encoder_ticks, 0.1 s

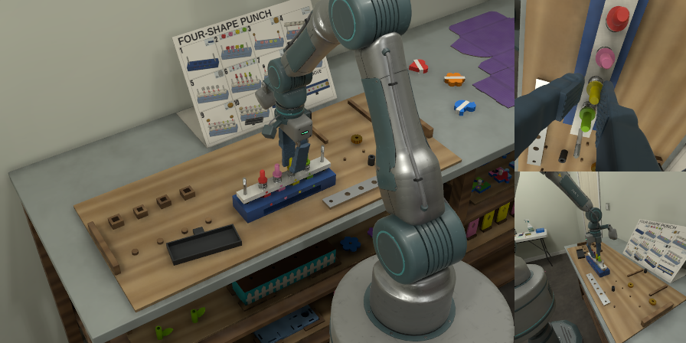R joints 13 23 117 0 39 86, 490 -105 103, 1 0 -100, 99 -16 1, 21. Torso joints 191. Base. Camera -482 761 1174, 60 -47 -65, -64 -77 -4
2194,2310,3381,2047,2490,3030,21,191,0,0,2048

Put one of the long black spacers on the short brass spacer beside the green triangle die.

2193,2308,3378,2047,2496,3031,21,191,0,0,2048
